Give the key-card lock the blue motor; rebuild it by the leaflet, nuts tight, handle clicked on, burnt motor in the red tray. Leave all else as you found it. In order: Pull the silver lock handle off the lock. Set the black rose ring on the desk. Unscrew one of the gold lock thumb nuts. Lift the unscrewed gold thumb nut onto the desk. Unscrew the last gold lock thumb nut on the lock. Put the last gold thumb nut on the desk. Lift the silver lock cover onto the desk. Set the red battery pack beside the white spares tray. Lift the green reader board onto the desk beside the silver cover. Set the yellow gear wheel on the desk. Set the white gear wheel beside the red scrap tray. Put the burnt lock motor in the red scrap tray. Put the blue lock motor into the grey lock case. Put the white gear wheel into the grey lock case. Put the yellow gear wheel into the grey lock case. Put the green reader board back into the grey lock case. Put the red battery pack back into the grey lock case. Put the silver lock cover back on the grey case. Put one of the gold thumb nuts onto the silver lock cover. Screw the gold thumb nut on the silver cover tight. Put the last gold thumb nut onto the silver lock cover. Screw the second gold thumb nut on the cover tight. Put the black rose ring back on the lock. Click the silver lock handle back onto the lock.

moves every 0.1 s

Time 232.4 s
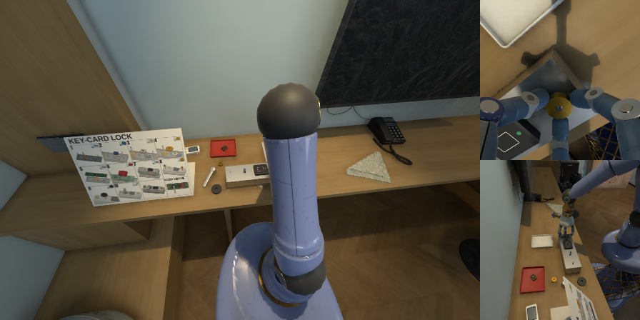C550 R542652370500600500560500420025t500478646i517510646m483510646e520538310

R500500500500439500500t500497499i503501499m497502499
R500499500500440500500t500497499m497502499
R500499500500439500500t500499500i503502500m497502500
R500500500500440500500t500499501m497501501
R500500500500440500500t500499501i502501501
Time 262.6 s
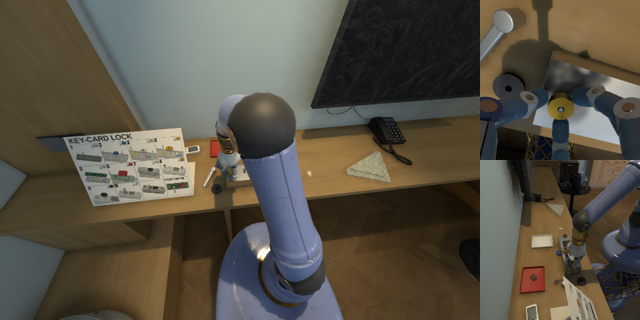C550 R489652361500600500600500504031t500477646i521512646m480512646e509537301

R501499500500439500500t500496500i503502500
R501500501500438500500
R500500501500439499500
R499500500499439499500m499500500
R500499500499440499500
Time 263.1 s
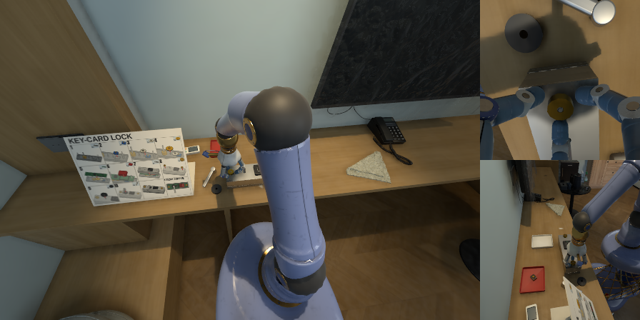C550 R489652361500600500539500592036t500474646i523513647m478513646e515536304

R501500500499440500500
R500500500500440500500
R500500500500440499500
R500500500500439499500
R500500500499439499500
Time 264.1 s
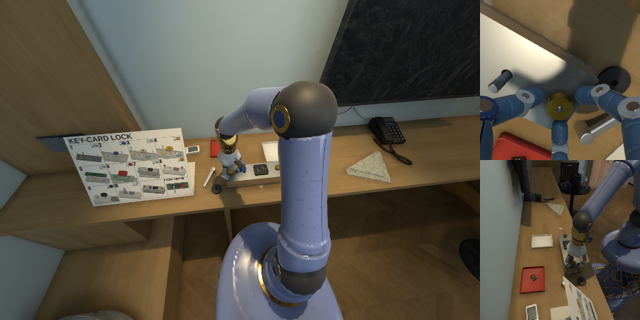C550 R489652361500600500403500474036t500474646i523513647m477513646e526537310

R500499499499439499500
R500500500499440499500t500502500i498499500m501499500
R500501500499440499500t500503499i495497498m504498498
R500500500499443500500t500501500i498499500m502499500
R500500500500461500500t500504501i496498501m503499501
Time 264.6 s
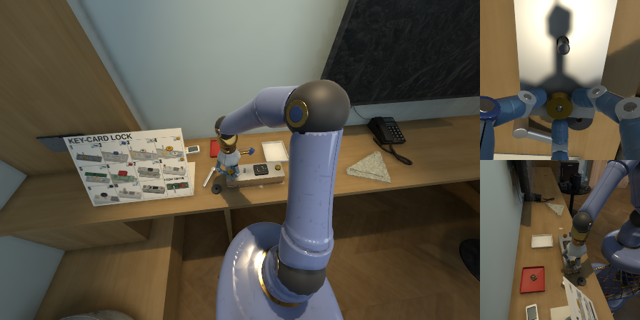C550 R489651361500600500475500403031t500476646i520511646m480512646e532538313

R501500500500480500500t500503501i497498501m502499501
Rt500504500i496498500m504498500
R500500500500498500500t500505500i495497500m504497500
Rt500505500i495497500m504498500
Rt500502499i497498498m502499499
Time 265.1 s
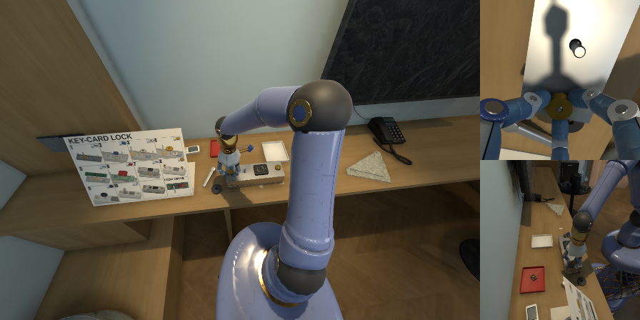C550 R489652361500600500487500401023t500480648i516509648m483510647e533538314

R500500500500505500500t500506497i491495495m508495496
R500500500500525500500t500512494i485491491m515492492
R500500500501547500500i486492492m514492492
R500499500501560501500t500512494i484492491m514491492
R500499500501561501500t500513494i482491490m515490491
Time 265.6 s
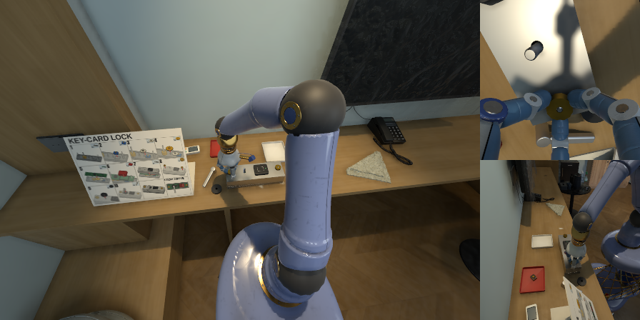C550 R489652361500600500426500433021t500481646i515508646m484509646e530537312

R500499500500561501500t500515493i481490489m517489490
R500499500500560501500t500515492i480489488m518489489
R500499500501561501500
R500499500501562500500
R500499500500561501500
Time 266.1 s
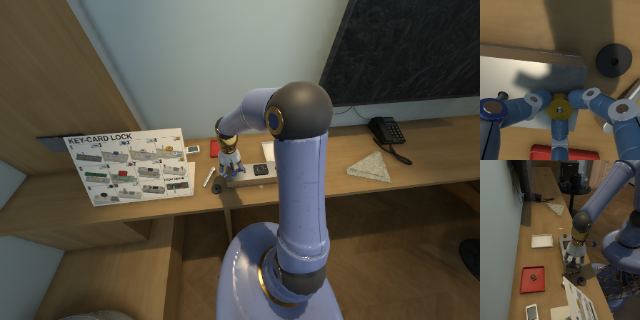C550 R489652361500600500407500537020t500482646i515509646m484509646e524536309

R500499500500561501500
R500498500501561501500
R500498500501561500500
R500499500501561500500
R500499500500561501500
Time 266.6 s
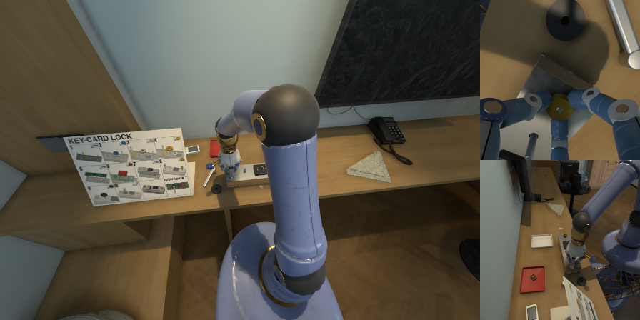C550 R489652362500600500492500600020t500482646i515509646m484509646e518536306

R500498500500562501500
R500499500500561501500
R500499500501560500500
R500498500501561500500
R500499500501562500500
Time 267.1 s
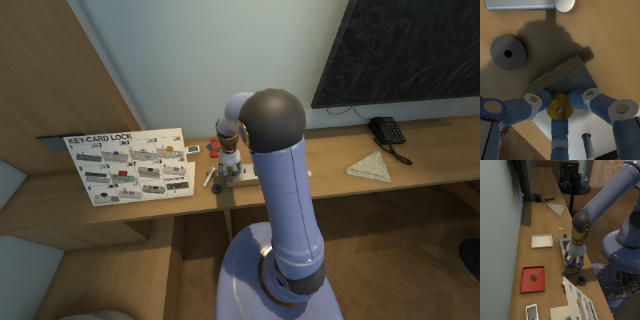C550 R489652362500600500586500550020t500482646i515509646m484509646e513536303

R500499500500561501500
R500499500500561501500m519490489
R500499500500561500500
R500499499500561500500
R500499499501557500500t500511495i484492491m514492492
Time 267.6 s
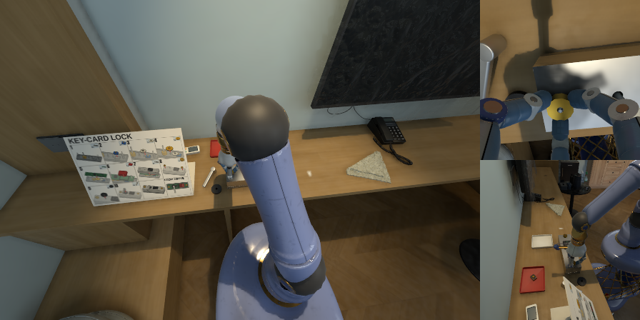C550 R489652361500600500583500444020t500482646i516509646m484509646e507537301

R500498500500539500500t500504499i494497498m505497498
R500498500500514500500t500499500i500501500m499500500
R501499500500481500500i500501500
R500499500500455500500t500498499i501501499m498500499
R500499500500442499500t500498499i502500499m498501499
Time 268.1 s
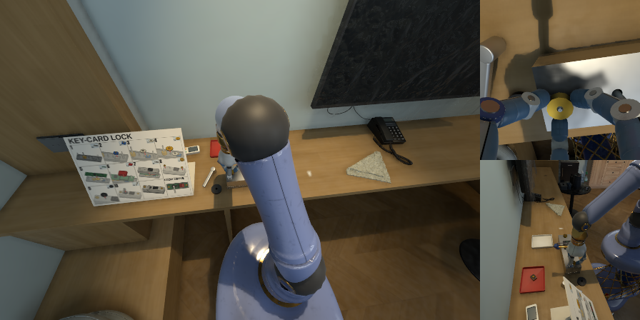C550 R489652362500600500587500450025t500480646i517511647m482510646e507537301

R500499500500439499500t500495500i506502499m496503500
R500500499500439500500
R501500500500439500500t500497501m497502501
R500499500500439499500i501501501
R500499500500439499500
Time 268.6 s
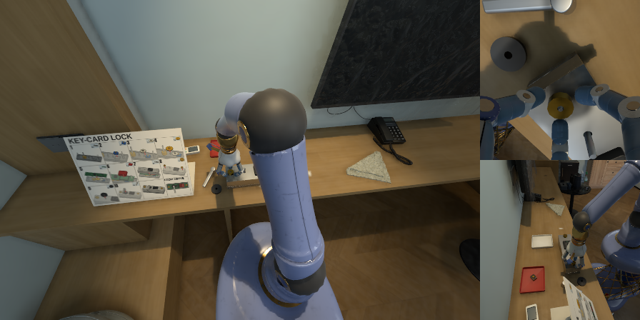C550 R489652361500600501575499566035t500475647i523513647m478513647e513536303

R500500500499439499500
R500500500499440499500
R500500500499440500500
R500500500499439500500
R500500500500439499500
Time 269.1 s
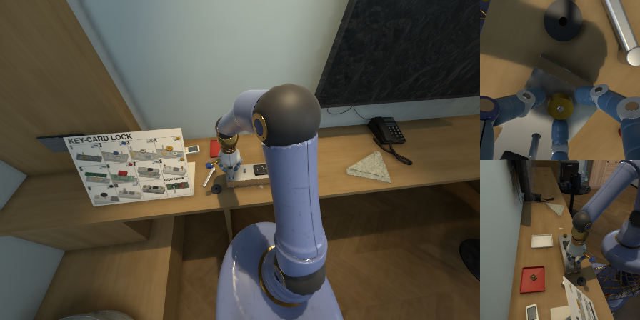C550 R489652361500600500474500597035t500475647i523513647m478513647e519536306

R500500500500439499500
R500500500499439499500
R500500500499440499500
R500500500499439499500
R500500500499440499500
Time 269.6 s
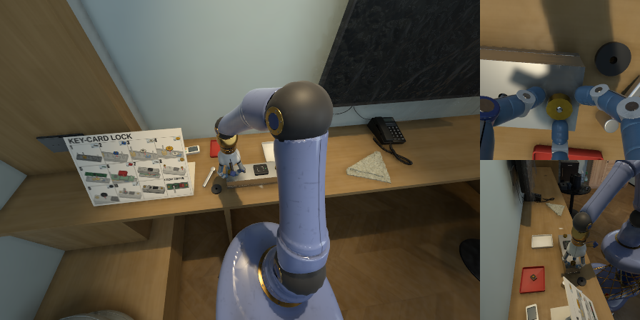C550 R489652361500600500405500530035t500475647i523513647m478513647e524536309

R500500500499440500500
R500500500499439500500
R501500500500440499500
R500500500500440499500
R500500499499439499500
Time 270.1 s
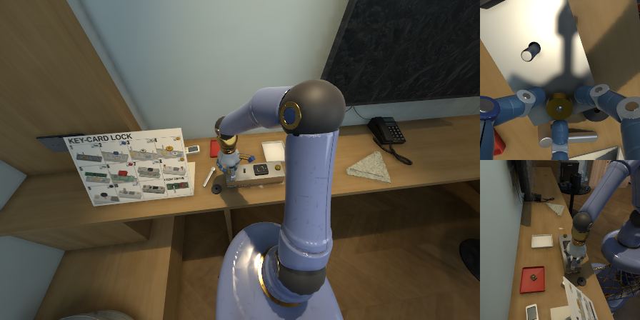C550 R489652361500600500439500421035t500475647i523513647m478513647e530537312

R500500500499440499500t500501500i498499499m501499500
R500500500499439500500i499499500
R500500500499443500500t500503500i497498500m502499500
R500500500500459500500t500505500i496498500m504498500
R500500500500480500500t500505500i495498500m504498500
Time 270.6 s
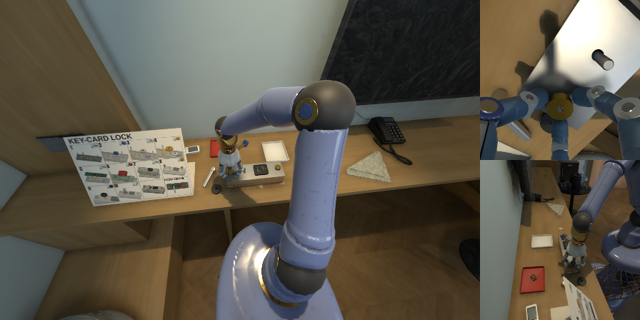C550 R489652361500600500524500403029t500478647i520511647m480511647e536540316

R500500500500493500500t500505500i495498500m504498500
Rt500505500i495497500m504497500
Rt500499500i500499500m504497500
Rt500504498i495496497m504498498
R500500500500504500500t500510495i487492492m511494493
R500500500500521500500t500513494i484490491m514492492
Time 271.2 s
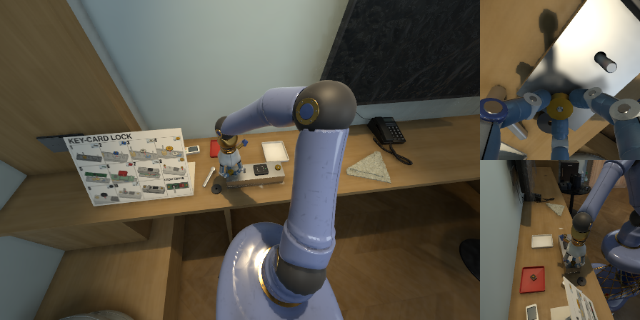C550 R489652361500600500528500404021t500481646i516510647m484509646e536540316

R500499500501539500500i485491492
R500499500501548500500t500512495i484491492m513491493
R500499500501548501500t500514494i482490490m515489491
R501499500500549501500t500516493i480489489m516488490
R501499500500549501500t500516492i479489488m517487489
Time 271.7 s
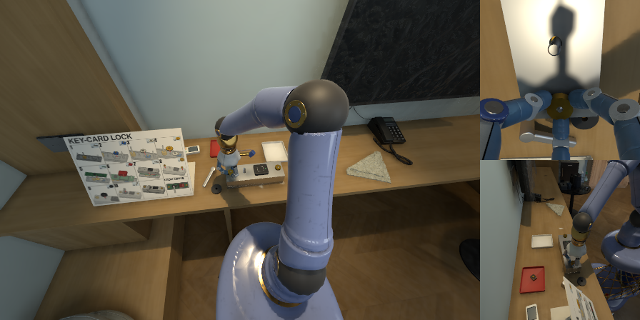C550 R489652361500600500450500414020t500482646i516509646m485510646e531538313

R500499500501549500500
R500498500501549500500i480488488
R500498500500549501500
R501499500500550501500
R501498499501549501500
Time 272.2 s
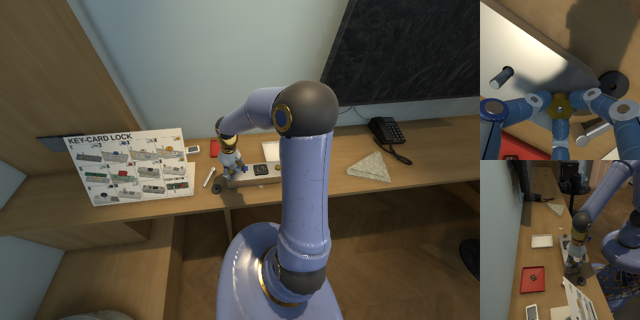C550 R489652361500600500403500478020t500482646i515509646m485510646e526537310

R500498499501549500500
R500498499500549500500
R500498500500549501500
R501498499501550501500
R501498499501550501500
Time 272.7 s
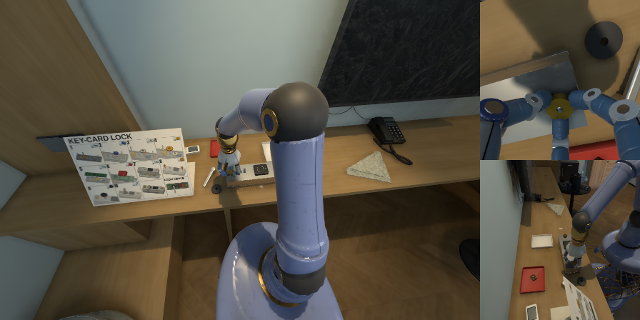C550 R489652361500600500428500570020t500482646i515510646m485510646e522536307

R500498499500549500500
R500498499500548500500m518486488
R500499499501549500500
R500498499501550501500
R500498499500550501500
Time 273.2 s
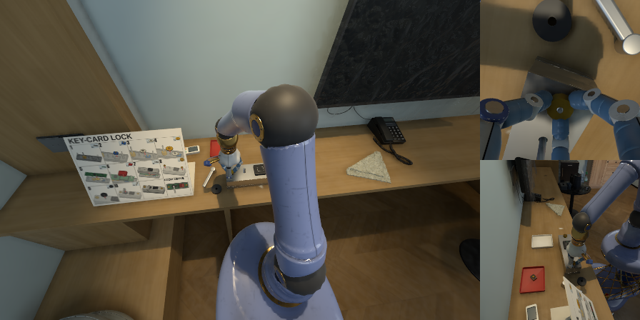C550 R489652361500600500511500599020t500482646i515510646m485510646e517536305

R500498499500549501500
R500498499500548500500
R500498499501549500500
R500498499501549500500
R500498499500549500500
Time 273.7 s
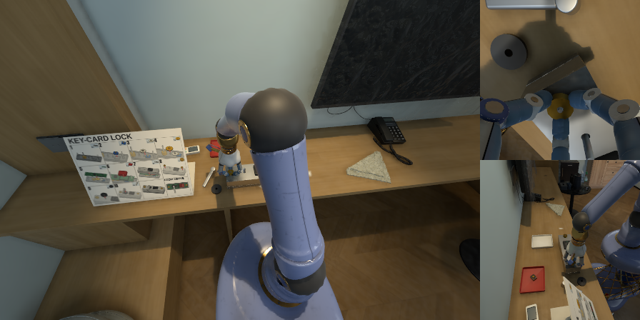C550 R489652361500600500585500553020t500482646i516510646m485510646e513536303

R500498500500549500500i481487488m517485488
R500498500500550500500
R500498499501550501500
R500499500501549501500t500511495i485493493m510488493
R500499500500549500500m509487493
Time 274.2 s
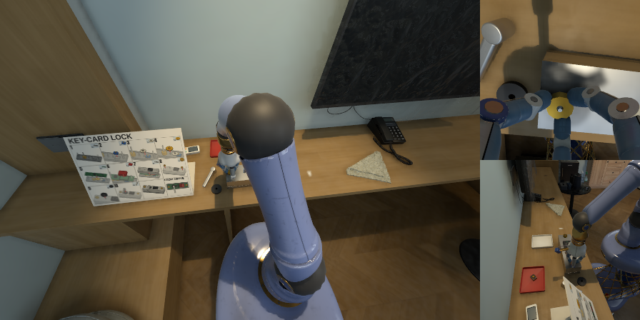C550 R489652361500600500594500466020t500482646i517507647m487511646e508537301

R500498501500547500500t500514494i481495491m510484492
R500499501500536500500t500515492i478495489m511483490
R501499500500524500500t500516492i475495487m515486489
R501499499500518500500i476498488m516484488
R500500500500499500500i475500488m516482488
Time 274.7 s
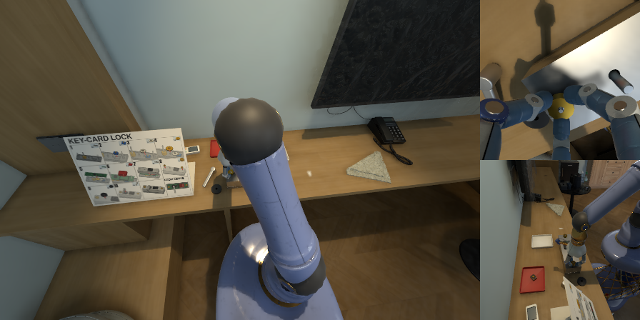C550 R489652362500600500559500419019t500483646i518502646m486511646e505538299

Ri475502489m515481489
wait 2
Ri475502489m515481488
Rt501513494i477499490m516485489
R500499499t500506497i489501496m507492496
Rt500499500i501500500m500500501
R500499499t500499500m499500500
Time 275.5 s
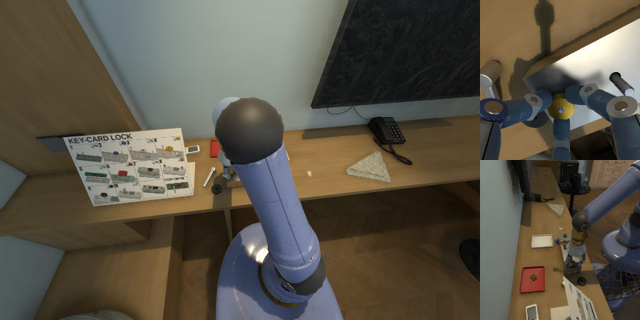C550 R489652362500600500565500424021t500482646i518504647m484511647e505538300

Rt500499500i501501500m498500500
R500498500t500499499i500502499m498501499
R500497500t500497500i502503500m496502500
R501491500t500494500i503506500
R501483500t500495501i502507500m497501500
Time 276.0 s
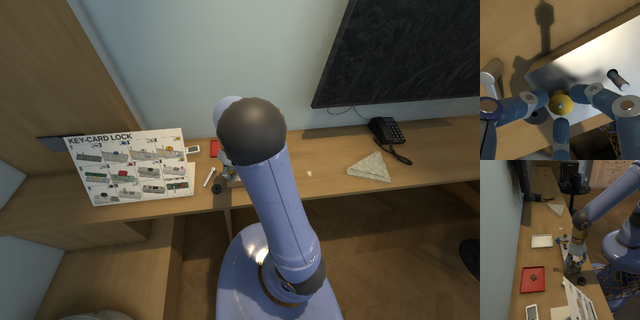C550 R489649362500600500565500424031t500477646i522509647m480513647e506537299

R501479500i501505500m498500500
R500479500
R499486500i500501500
R500494500
hold
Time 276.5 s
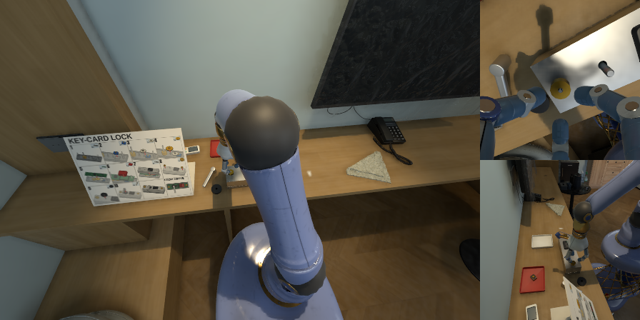C550 R489642362500600500565500424034t500475647i522512647m479513647e509535296

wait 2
Rt500495502i504502502m496502502
Rt500480505i517510505m482510505
Rt500460504i534520504m465520504
Rt500453498i541524498m458524498
Rt500467495i532519495m468518495
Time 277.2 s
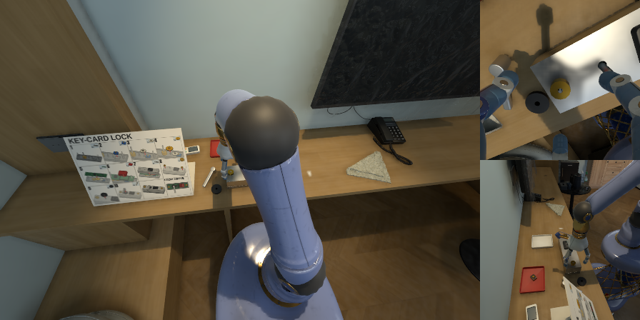C550 R489642362500600500565500424109t500436651i553530652m447531652e509535296

Rt500482495
hold
hold
hold
R498499498500495500500t500506500i498499499m502499499
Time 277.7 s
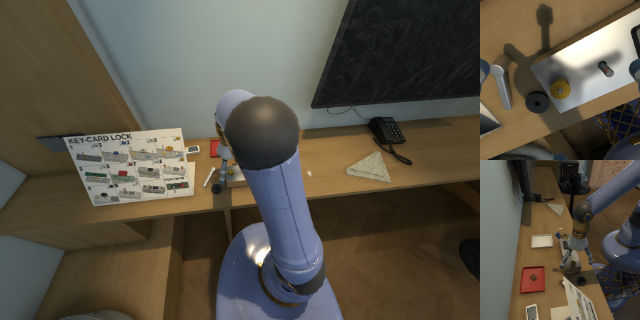C550 R489642362500600500565500424142t500418646i571541647m430541647e509535296

R495498496500489500500t500514500i493496500m507496500
R492499494500482500500i490494500m510494500
R490501493500478500500t500509500i490494500m510494500
R489502493500474500500t500506500i491495500m509495500
R488502492500472500500i491495500m509495500
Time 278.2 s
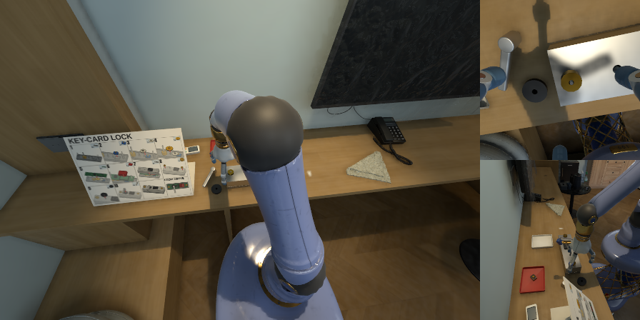C550 R485642359500600500586500450116t500434647i558533647m443533647e510534295

R488501491500472500500t500504500i491495500m509495500
R488501491500473500500t500505500i491495500m509495500
R488503492500473500500t500507500i491495500m509495500
R488505492500472500500t500508500i490494500m510494500
R488508491500472500500t500508500i490494498m510494498
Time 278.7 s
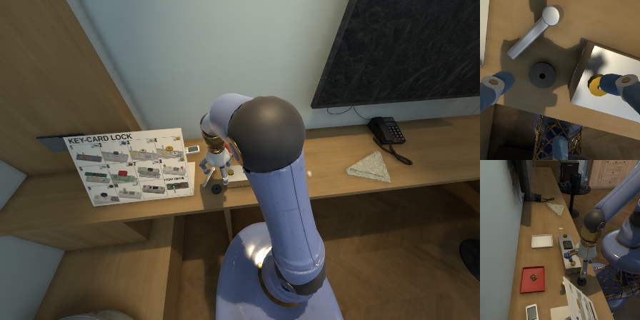C550 R479644354500600500600500499089t500443647i544525647m457525647e510534294

R489512491500473500500t500508499i490494493m510494493
R489518492500474500500t500508500i491495490m509495490
R490523494500477500500t500509498i496497494m504498494
R493526495500483500500t500511493i498499496m502499496
R496527497500490500500t500510493i499500500m501500500
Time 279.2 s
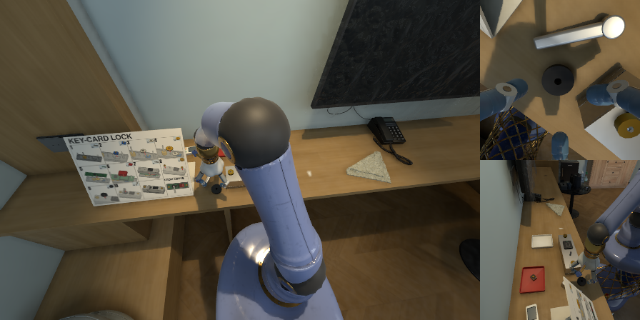C550 R474654350500600500591500542061t500458644i532518638m468518638e506537298

R498526499500495500500t500503502i494497497m506496497
R499523499t500499501i499500499m500500499
R500517500t500502496i501500500m499500500
R500512500t500507495i496497499m504497499
R500506500t500501497i501501500m499501500
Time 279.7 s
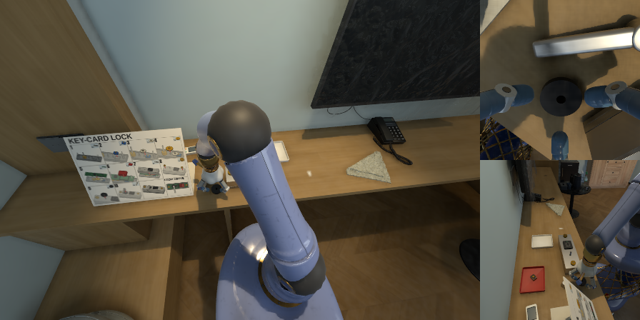C550 R473665349500600500589500546052t500465639i529517636m471517636e501541303

Rt500500498i502501500
R500500500
R500500500500499500500
hold
hold
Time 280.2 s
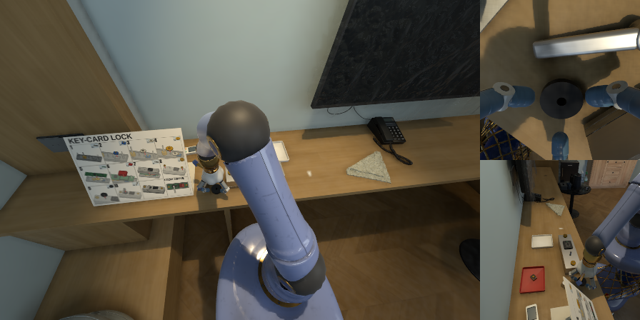C550 R473666349500600500588500547055t500465637i531518636m470518636e501541303

hold
R500502501
R501504501500500501500
R501505501
R501505500
R500505500
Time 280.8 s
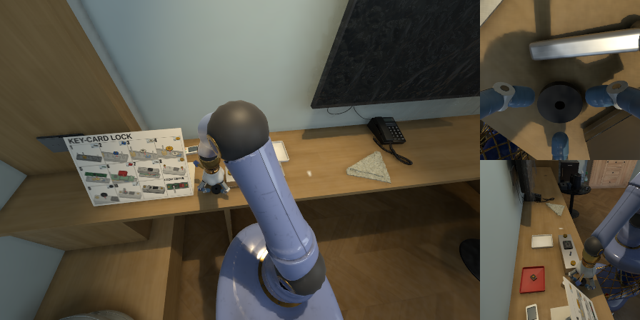C550 R473668350499600500588501547055t500465637i531518636m470518636e501542305

R500505500
R500505500
R500505500
R500504500
R500504500
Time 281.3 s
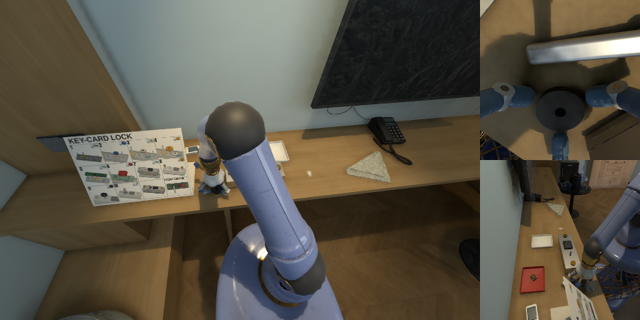C550 R473671350499600500588501547055t500465637i531518636m470518636e500543306

R500505500
R500505500
R501499500t500499501
hold
hold
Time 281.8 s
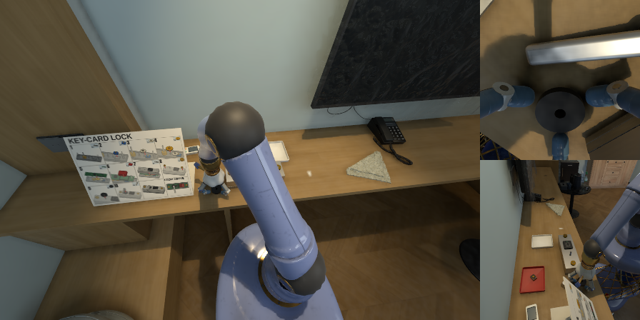C550 R473671350499600500589501547055t500465637i531518636m469518636e500543306

R500500500
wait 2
R500501500t500505496i495497496m505497496
R500503500501499499500
R500503500m504497497
R500503500i497498499m503498499
Ri495498500m504497500
